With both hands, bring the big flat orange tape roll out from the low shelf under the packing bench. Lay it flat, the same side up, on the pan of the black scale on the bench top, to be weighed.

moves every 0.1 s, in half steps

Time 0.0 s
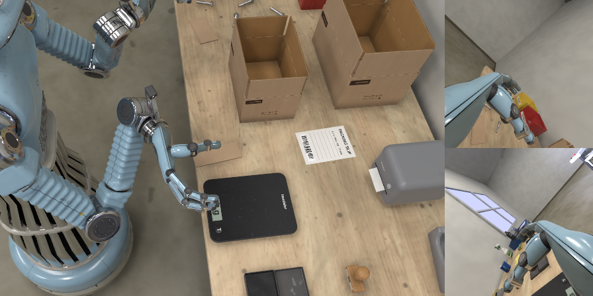C560 R509706352600495496496497400108t516523626i525655627m507655627r489656622l472656603e441763347 L490698487600500506506497400108t516477626i525345627m506345627r489344622l472344603e422763473

hold
R496512499498498503500e483510500 L498508499502500504500e494506491
R488530496492496509500e457526499 L498520499504500508500e481518478
R480550494485494514500e422540500 L496532499507498515500e470522480
R476566493481492516500e405540486 L494544498511498520500
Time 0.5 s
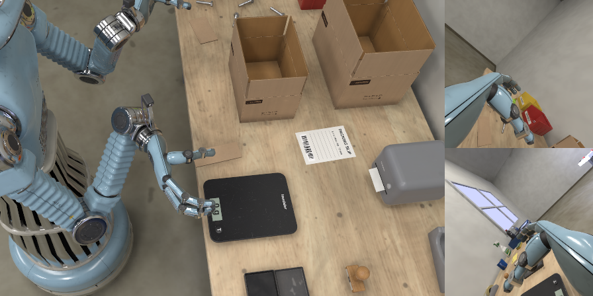C560 R506714351600503500500489401108t516523626i525655627m507655627r489656622l472656603e431768347 L489704487599508507507501400108t516477626i525345627m507345627r489344622l472344603e419766470

R471574492479492520500 L492550497511498522500
R471576492477490523500 L492552497513498524500
R473576493477490523500 L492552497512500525500e459516503
R475574495475490522500 L489550498512500525500e456520487
R475570495475490522500 L488550496513500526500e454518485
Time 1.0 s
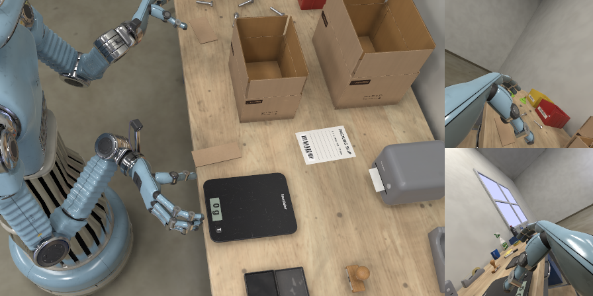C560 R499736350597524506514468406108t516523626i525655627m507655627r489656622l472656603e409772334 L487719487595529510506515401108t516477626i525345627m506345627r489344622l472344603e407770470

R475568495477488523500 L488548496515500525500
R476564496477488523500 L487548498513502524500
R478560497477488523500 L487546498513502526500
R481558496475488522500 L485544497513502526500
R482556497476488520500 L485544497515502525500
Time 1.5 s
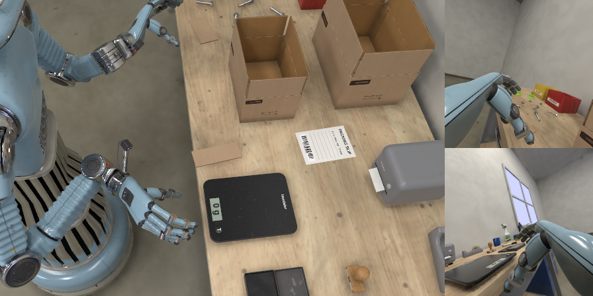C560 R492754349589545508532452418108t516523626i525655627m507655627r489656622l472656603e394768320 L483733486586549514499529404108t516477626i525345627m506345627r489344622l472344603e396772472

R481554499476488520500e477478460 L484544499515504525500
R481550499475488522500 L484542499515504525500
R484546499475488522500 L482542497515504525500
R486542500476486520500 L481542496516504526500
R487542501476486520500 L480540498516506526500
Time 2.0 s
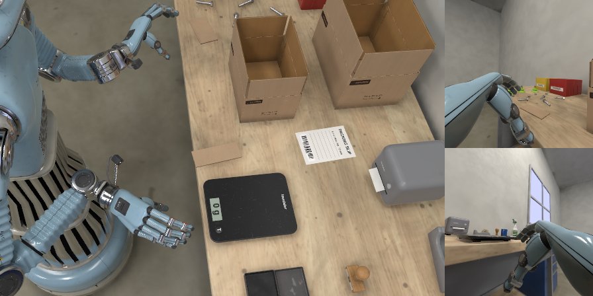C560 R487768349577563506551443436108t516523626i525655627m507655627r489656622l472656603e389762310 L477745486573565520487542410108t516477626i525345627m507345627r489344622l472344603e386772476

R489540502476486520500 L480540498515508527500
R489536502475486519500 L480540498515508527500
R489532505475484519500 L480540498515508525500
R489532505476484517500 L480540501516510526500
R491530506476484517500 L480542501516512526500
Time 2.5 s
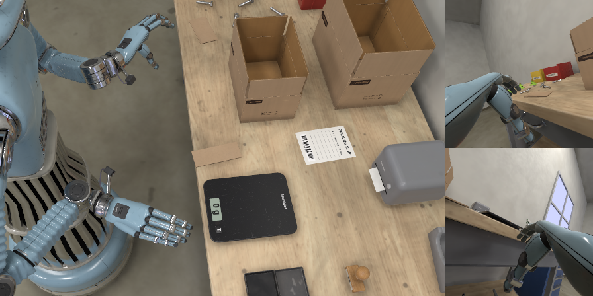C560 R484778349565576500569441458108t516523626i525655627m507655627r489656622l472656603e387756303 L471757486557578526468550419108t516477626i525345627m506345627r489344622l472344603e376770482

R493528507476482517500 L478544500516512526500
R493524507478482519500 L481544499516514526500e467476533
R495524507479482517500 L483544500516516526500e471474538
R496522509478482514500 L483546503515516527500e472474534
R496522509479480512500 L486550503515516527500e474474531
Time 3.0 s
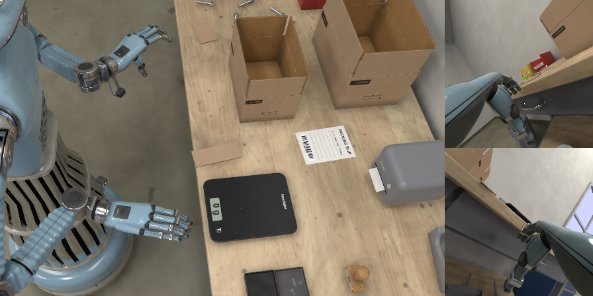C560 R482785351553584492583446484108t516523626i525655627m507655627r489656622l472656603e390750296 L465770486541586532445550433108t516477626i525345627m506345627r489344622l472344603e366763491

R496522509481480514500 L489550502515518525500
R498524511482482512500 L492552502515520525500
R498524511483480510500 L496554502515520525500
R498524511483480510500 L499556504513520524500
R498526511486480510500 L504560505511522522500
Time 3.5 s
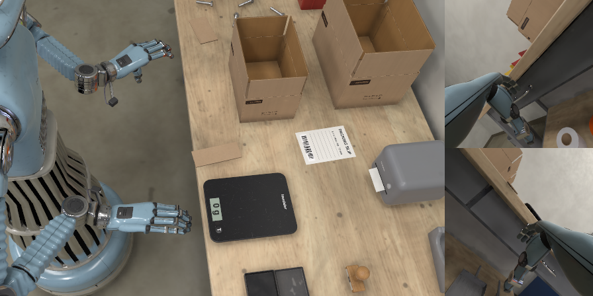C560 R481792354546588487589454509108t516523626i525655627m507655627r489656622l472656603e394744292 L463785487527589538424543452108t516477626i525345627m506345627r489344622l472344603e363756499

R498528511487482508500 L507560505510522521500
R498528511490482508500 L509556504509520518500
R497524508492486504500 L509546504507516515500
R498518506496490502500 L508534503505512511500
R499510504499494502500 L506520502503508507500
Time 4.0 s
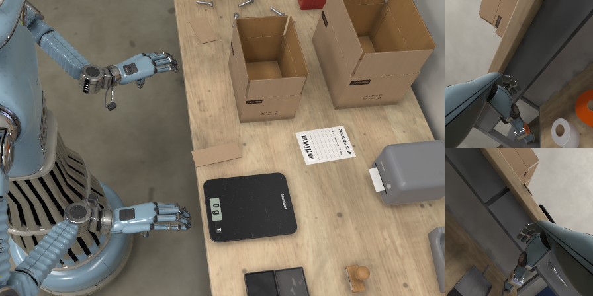C560 R480799356544589486588460524108t516523626i525655627m507655627r489656622l472656603e397742290 L465798489520589541412535468108t516477626i525345627m506345627r489344622l472344603e365752505

R499504502499498502500
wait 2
R500498500
Li499500500m500502500
Li497500500m499522502r500512503l500503502
Li494500500m498556492r499548501l502530515
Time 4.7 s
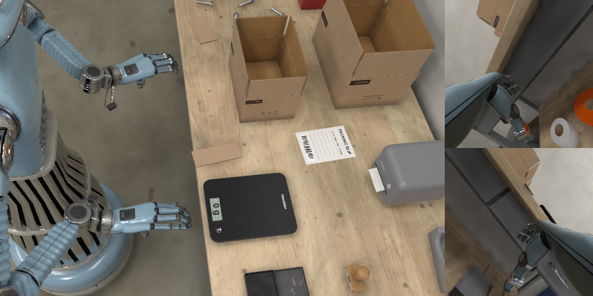C560 R480799356544589486589460524108t516523626i525655627m507655627r489656622l472656603e398742290 L466798489520589540411534469108t516477626i524345627m506352628r489347623l472345604e365751505

Li493500500m500572471r500579477l507571508
Lm502558455r502573450l509586472
Lr501540454l504557448
L500500500i499500500r501511478l502521459
Lt500500499m500502495r501501496l500502480
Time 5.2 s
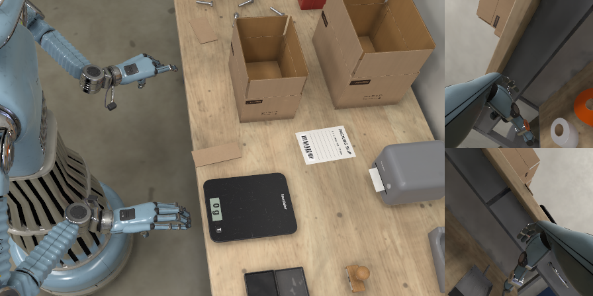C560 R480799356544589486589460524108t516523626i525655627m507655627r489656622l472656603e398742290 L465798489520589540411534468073t516477627i517345627m507430584r489436576l479439571e365751505

Lt500501499m500501498r501501497
Lt500501500l501499496
Lt500503499l501500498
Ri499500500m500498500 Lr500500497
Ri497500500m499478502r500488503l500497502 Lr500500498
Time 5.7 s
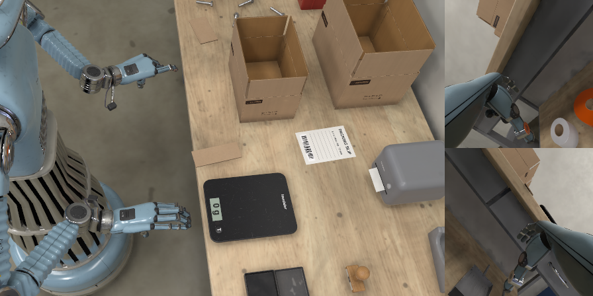C560 R480799356544589486589460524108t516523626i524655627m506653627r489655623l472656603e398742290 L466798489520589540411534468071t516476627i516345627m507431582r491437573l479439563e365751505

Ri494500500m498444492r499452501l502470515 Lt500501500
Ri493500500m500428471r500421477l507429508
Rm502442455r501427450l509414472
Ri497500500r501460453l504443448
Rr501489478l502479459
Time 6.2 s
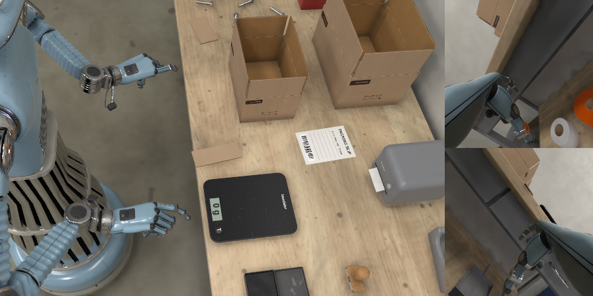C560 R480799356544589486589460524074t516522626i516655627m507570585r489565577l479561575e398742290 L466798489520589540411534468073t516477627i516345627m507431582r491437572l479439563e365751505

Rm500498495r501499496l500498480
Rm500499498r501499497l501499493
Rr501499497l501501496
Rr500499497l501500498
R500502500r500500498 L500502500
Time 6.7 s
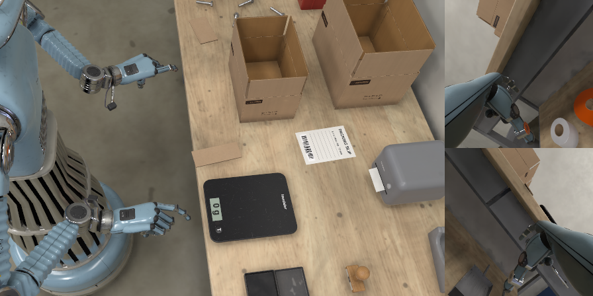C560 R480799356544589486589460524073t516523626i516655627m507569582r490563573l479561563e398742290 L466798489520589540411534468073t516477627i516345627m507431582r491437572l479439563e365751505

R500508500e506506499 L500508500e502508501
R500516500r500500499e504514498 L500516500e502516501
R500524500e501522498 L500524500e502524501
R498530499e500528500 L500530500e502528501
R498536499e500534500 L498536499e502534501
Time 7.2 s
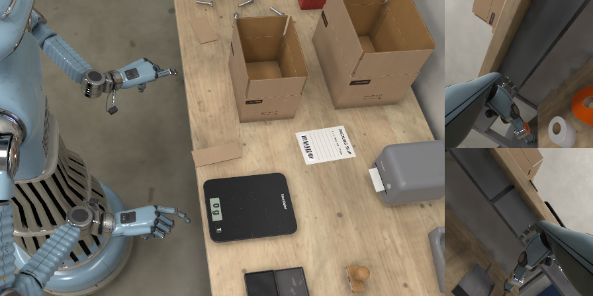C560 R480805356544589486589460524073t516523626i516655627m507569582r491563572l479561563e398746290 L466805489520589540411534469073t516477627i516345627m507431582r491437572l479439563e365756505

R500542500e500540500 L498542499499500502500e503538499
R500550500e501544503 L500550500e501542498
R500550500e501544503 L500550500e502542497
R500546500e501542503 L499546502e503540499
R500540500499500502500e502538501 L499540502e502538501
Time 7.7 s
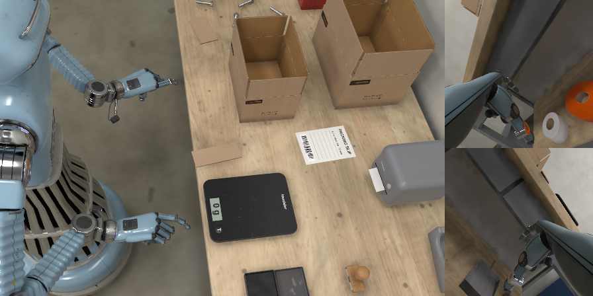C560 R480818356543589486589460524073t516523626i516655627m507569582r491563572l479561563e398758291 L465818489519590540411533468073t516477627i516345627m507431582r491437572l479439563e366767505

R500538500e503538499 L500538500e502538501
R499540502e503538499 L500540500e504540501
R499542502e503540499 L500542500e504540501
R500544500e502540501 L500542500e503540499
R500544500e502540501 L500544500502500501500e503540499
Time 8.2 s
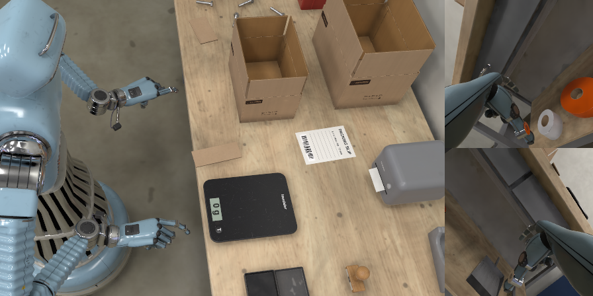C560 R480830356543589486589461524073t516523626i516655627m507569582r491563572l479561563e399769291 L465829489519590540411533468073t516477627i516345627m507431582r491437572l479439563e366778506

R500542500e503538499 L500542500e504538501
R500538500e503536499 L500538500e503536502
R498538499e503534499 L500538500e502536501
R498538499e503534499 L500538500e502536501
R500542500e502538501 L500542500e503536499
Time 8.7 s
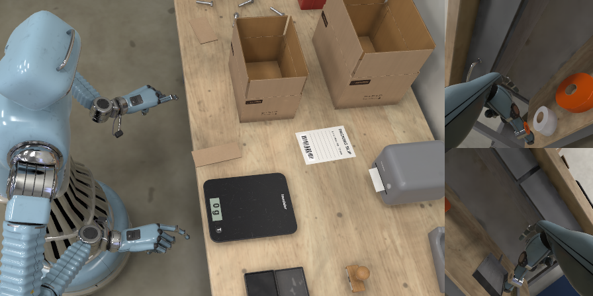C560 R480841356543589485589461524073t516523626i516655627m507569582r491563572l479561563e400779291 L465840489519590540411533469073t516477627i516345627m507431582r491437572l479439563e367788506

R500542500502500501500e502538501 L499542502e503536499
R500540500e503536499 L497540501e502536501
R500542500e504538501 L498542499e502538501
R500542500e504538501 L500542500e504538501
R500542500e503538502 L500542500e503538499
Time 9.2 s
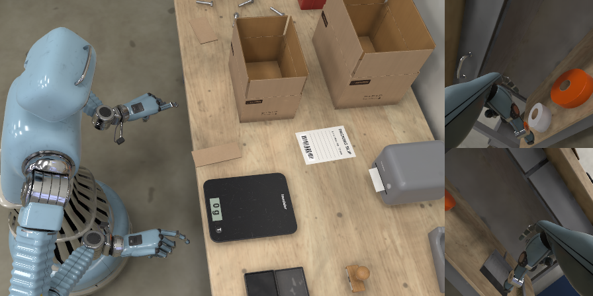C560 R480852356542589486589461524073t516523626i516655627m507569582r491563572l479561563e401789291 L465852489519589541411533468073t516477627i516345627m507431582r491437572l479439563e368798506

R500540500e502536501 L500540500e503536499
R500540500e502538501 L500540500e503536499
R500540500e503538502 L500540500e503536499
R500542500e503538502 L500542500e503536499
R500540500e503536502 L500540500e503534499
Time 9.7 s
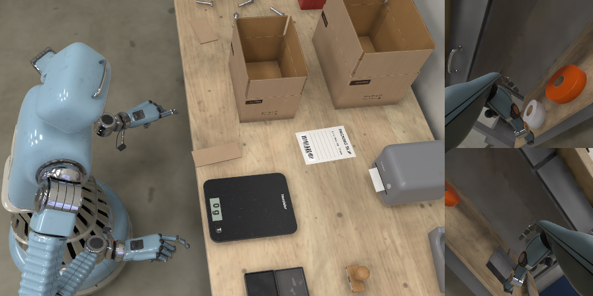C560 R480864356542589486589461524073t516523626i516655627m507569582r491563572l479561563e402799291 L465863489519590541411533469073t516477627i516345627m507431582r491437572l479439563e369808506

R500538500e501536503 L500538500e503534499
R500540500e501536503 L500540500e503534499
R500540500e502536504 L500540500e503534499
R500540500e501536503 L500538500e501534498
R500542500e499538504 L500542500e502536497
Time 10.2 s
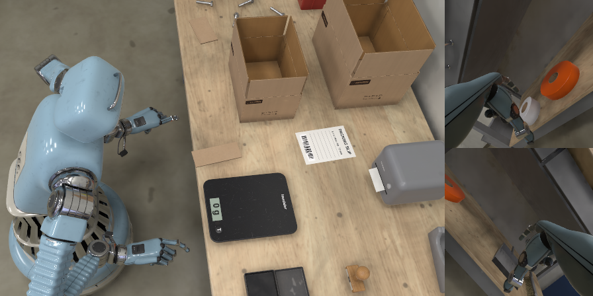C560 R480875356542589486589462524073t516523626i516655627m507569582r491563572l479561563e402809292 L465874489519590540411533469073t516477627i516345627m507431582r491437572l479439563e369817506

R500542500e499538504 L500542500e502536497
R500538500e499536504 L500538500e501534498
R500532500499500497500e498532503 L500532500e501532498
R500524500e498526503 L500526500e499526497
R500518500e495518504 L500518500499500497500e498520496
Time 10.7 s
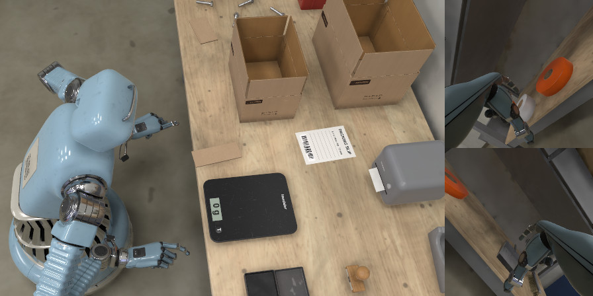C560 R480883356544589486589460524073t516523626i516655627m507569582r491563572l479561563e402818293 L465883489519590540411533468073t516477627i516345627m507431582r491437572l479439563e369825505

R502512501e491512506 L502510501e496512495
Re489506505
hold
hold
hold
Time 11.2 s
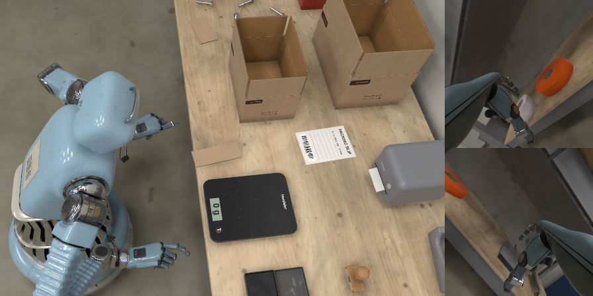C560 R480884356544589486589460524073t516523626i516655627m507569582r491563572l479561563e400819294 L466884489520589540411534468073t516477627i516345627m507431582r491437572l479439563e369827505

R505504511501492498500t500502500i500497501r500500499 L506504502503504499500t500498500i500503501
R512506525502484497500t500509502i500487504m500500497r500500497l501500497 L515506503504508498500t500491502i500513505m500500497r500500497l501500497
R518510537502476497500t500503500i500496501m500500499r500500499l501500500 L524510507504512498500t500497500i500504501m500500499r500500499l501500499
R523512545502470497500t500509501i500487503m500500497r500500497l501500498 L528512509507516497500t500491501i500513503m500500497r500500497l501500498
R525514549502466497500t500499499i500504498m500500502r500500501l501500501 L532512510507518497500t500501499i500496497m500500502r500500501l500500502
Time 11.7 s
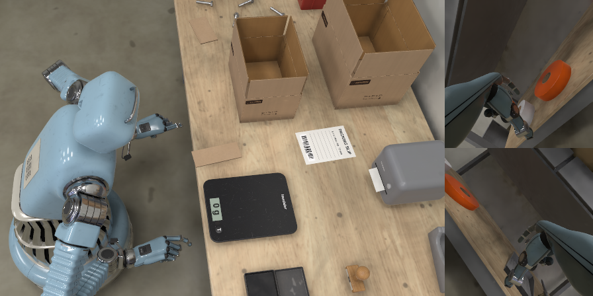C560 R485887365548588496581457540059t516531627i516643630m507569579r491563570l479561561e407821293 L471886491526587542409537480059t516469628i516357631m507431579r491437570l480439561e373826508

R525514551502466497500 L534512511507518497500
R527514553501464498500i500507497m500500502 L535514512507520497500i500493497m500500502
R529514554499464497500 L537514513508522498500l501500500
R530514555499464497500t500500499 L539516514508522498500t500500499l501500500
R529514556499464497500 L541516514507522500500t500500499
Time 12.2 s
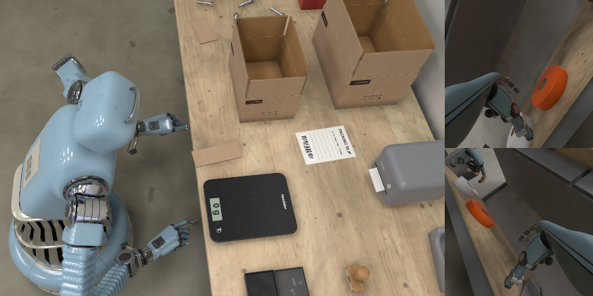C560 R493891381549586512562455564065t516528627i516650627m507569582r491563572l480561562e421826292 L482890494536583542408539500065t516472627i516350627m507431582r491437572l479439563e381824515

R530514559498464496500 L543516515507522500500t500501499
R533514562495466497500 L546516515509524501500
R535512565492466497500 L549516517509526501500
R534512570492466497500 L552518519508528503500
R536512578491466496500 L557520520508530506500
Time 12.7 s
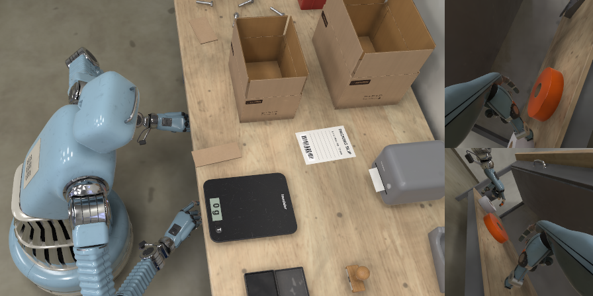C560 R502895399547585523536458583066t516527627i516650627m507569582r491563572l480561562e439833297 L496895499544581539411536526066t516473627i516350627m507431582r491437572l479439563e393822521

R540514583489468495500 L560520519510530507500
R541512592485470494500 L563520522512530508500
R542510597483472493500 L565520523510532510500
R542510597480478494500 L563520524511530512500
R545512597478486492500 L562520523510528514500
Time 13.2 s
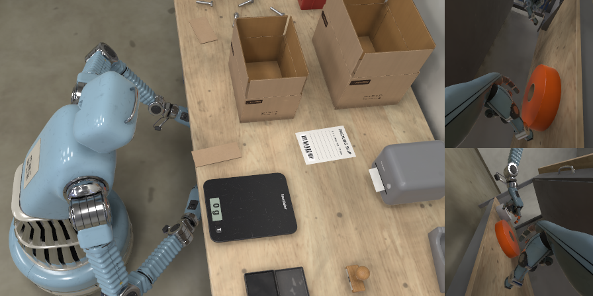C560 R513899425547586521511471595066t516527627i516650627m507569582r491563572l480561562e446851318 L514901505547581535419524554066t516473627i516350627m507431582r491437572l479439563e410820526

R545512597478490492500 L560518519510528514500
R543508600478492492500 L558516518510526514500
R539506595478496492500 L551514518507522515500
R534506584481500492500 L543512515505518513500
R525504563486500493500 L534506511505512511500
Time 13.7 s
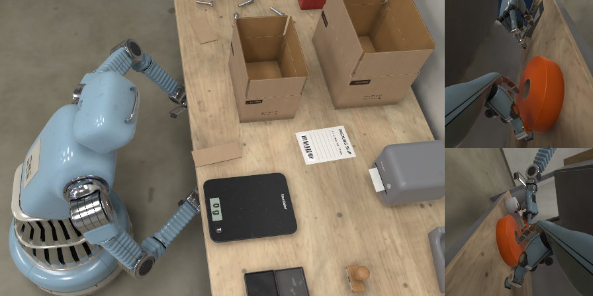C560 R524902449552585507505489599066t516527627i516650627m507569582r491563572l480561562e455860348 L528905510545584531431510571066t516473627i516350627m507431582r491437572l479439563e434814527

R515500545492500494500 L523504506503508507500
R507498522 L511500502502504504500
R502498508498500499500
hold
hold
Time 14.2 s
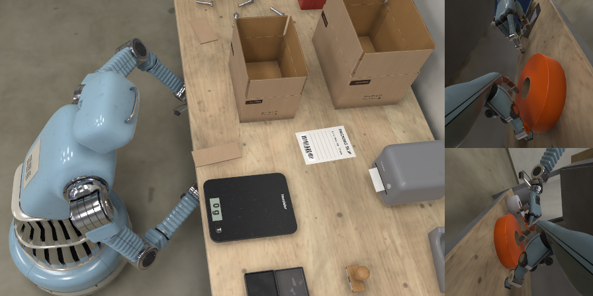C560 R526901453553585504505493600066t516527627i516650627m507569582r491563572l480561562e457860355 L530905510543585531432508573066t516473627i516350627m507431582r491437572l479439563e439812526

L504514498500496500500
L507530497500492500500
L504538498
L503536499
L501534498
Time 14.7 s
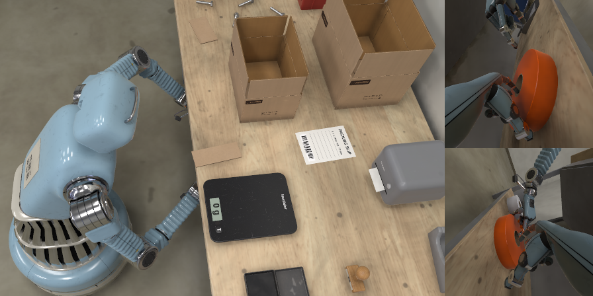C560 R526901453553585504505492600066t516527627i516650627m507569582r491563572l480561562e457860355 L531915510542585533430508571066t516473627i516350627m507431582r491437572l479439563e441820522

L500530500
L500516500
L500504500
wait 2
Lt500496502i500505500
hold
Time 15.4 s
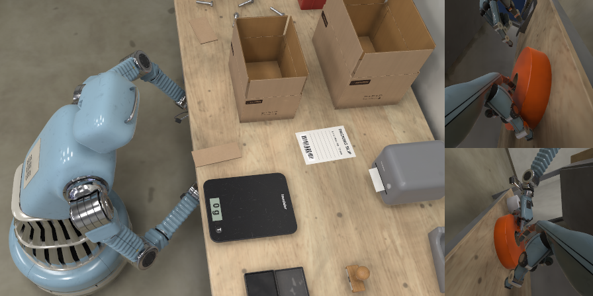C560 R526901453553585504505492600066t516527627i516650627m507569582r491563572l480561562e457860355 L531917510542585533430508571063t516471628i516353627m507431581r491437572l479439563e442822521

Lt500497501i500505500
Lt500497501i500505500
Lt500494499i500505500
Li500505500
Lt500497498i500499500
Lt500499499i500501500
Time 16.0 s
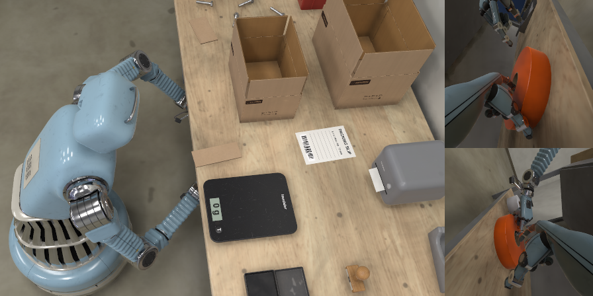C560 R526901453553585504505492600066t516527627i516650627m507569582r491563572l480561562e457860355 L531917511542585533429507571060t516470627i517355627m507431581r491437572l479439563e441822521

Lt500489503i500515503m500500498r500500498l501500498
R501500498 Lt501482503i501530503m500501496r500501496l501500496
R502500497 Lt501476502i502538502m500501496
Lt501479500m500501496r499500496l501500496
R501500506e495500511 L497502498500502500500i501533500m500501496r499500496l501500497
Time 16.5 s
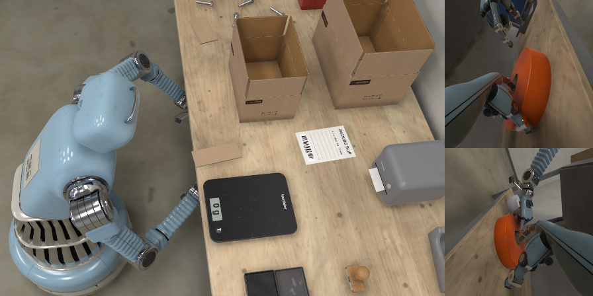C560 R526902452553585504505492600066t516527627i516650627m507569582r491563572l480561562e457860355 L531917510543584532430508571050t516462630i517359628m507432576r491438568l480439558e442822521

R504504519e499500523 L489502495502506501500m500501496r499500496l501500497
R505506528 L480502491502512501500m500500496r500500496l500500497
R507504529 L472500488502518501500t502479502m500500496r500500496l500500497
R508502530 L464500485501522503500
R508504527e522492518 L461502483501526503500i504536501m500500496r499499497l500499497
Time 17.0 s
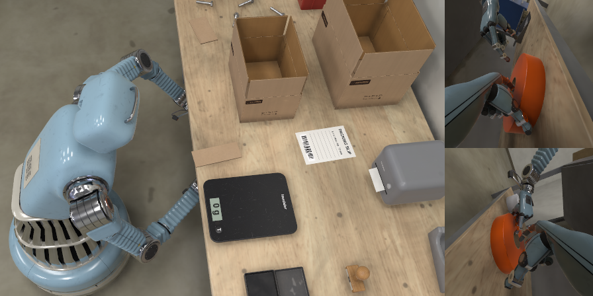C560 R528903459553585504505492600066t516527627i516650627m507569582r491563572l480561562e458860362 L526917508547584527440508579051t517462629i513357627m507432570r491438562l479439554e442820521

R507504529e526490515 L461502483500524500500
R507506529e520492521 L467502484500520500500
R506504523e511494520 L478502490499516502500t498483501m500499498r500498498l501500499
Re503498509
R499498502 L492502494
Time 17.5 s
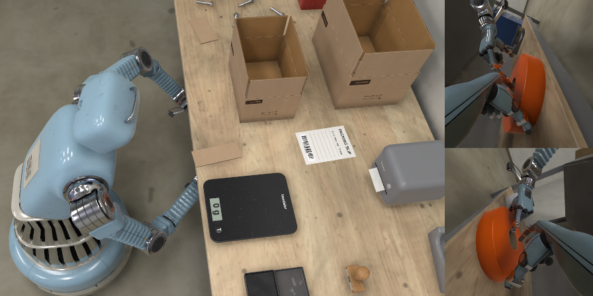C560 R529904465553585504505492600066t516527627i516650627m507569582r491563572l480561562e463858366 L521917506549585521450508586051t517462629i513356627m507431566r491437559l478438551e442818522

R499498497 L495502494t498483501r499498499
hold
R507504500
R518510505
R525518510 L495500497
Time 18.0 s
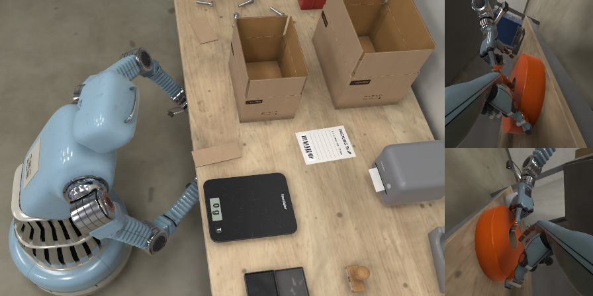C560 R531906465553585504505492600066t516527627i516650627m507569582r491563572l480561562e464857367 L521917505549585521450508586051t516461629i513357627m507431566r490435558l479438551e442819522

R525526510
R518532505
R509534501 Lt497483500i505537501
R503532499
R500528500
